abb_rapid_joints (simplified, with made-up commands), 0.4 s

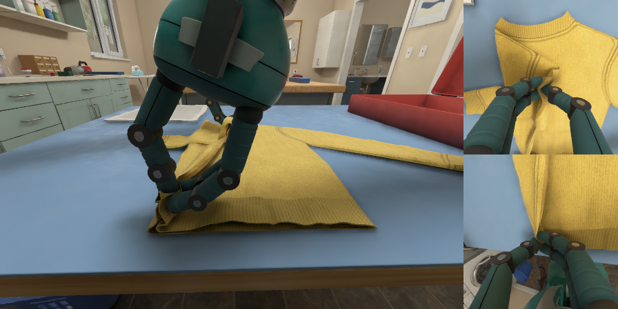R joints 111 47 -79 132 -101 64 27, 327 48 36, 0 38 -93, -10 -92 -38, 0, tips 0 -8 146, 12 3 147, -12 4 147. L joints 115 33 -77 69 -88 89 -33, 580 7 38, -1 1 -100, -7 -100 -1, 0, tips 0 9 145, 12 -5 147, -12 -5 147. Torso joints 374. Base. Head 0 24. Camera 186 0 131, 91 0 -41, 0 -100 0
T_ROB_R: MoveAbsJ [111.4,46.8,-78.8,131.8,-100.5,64.1,27.4], v10, fine, tool0;
T_ROB_R: g_MoveTo 0.0;
T_ROB_R: Set_thumb [0.0,-8.1,145.9];
T_ROB_R: Set_index [11.5,3.4,146.6];
T_ROB_R: Set_middle [-11.5,4.3,146.6];
T_ROB_L: MoveAbsJ [115.1,33.0,-76.6,69.3,-88.2,89.1,-32.7], v10, fine, tool0;
T_ROB_L: g_MoveTo 0.0;
T_ROB_L: Set_thumb [0.0,8.7,145.4];
T_ROB_L: Set_index [11.5,-4.6,147.1];
T_ROB_L: Set_middle [-11.5,-4.8,146.6];
Set_torso [374.3];
Set_base [0.0,0.0,0.0];
Set_head [0.0,24.0];

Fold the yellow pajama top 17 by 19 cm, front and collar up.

T_ROB_R: MoveAbsJ [111.7,45.3,-78.7,130.6,-100.2,64.4,27.7], v20, fine, tool0;
T_ROB_R: Set_thumb [0.0,14.3,133.5];
T_ROB_R: Set_index [11.5,-14.1,137.9];
T_ROB_R: Set_middle [-11.5,-11.5,138.4];
T_ROB_L: MoveAbsJ [114.5,35.2,-76.6,71.5,-88.6,88.7,-32.8], v40, fine, tool0;
T_ROB_L: Set_thumb [0.0,-12.8,133.4];
T_ROB_L: Set_index [11.5,13.7,137.4];
T_ROB_L: Set_middle [-11.5,11.4,137.9];
Set_base [0.0,-0.2,0.0];
Set_head [-0.1,23.9];
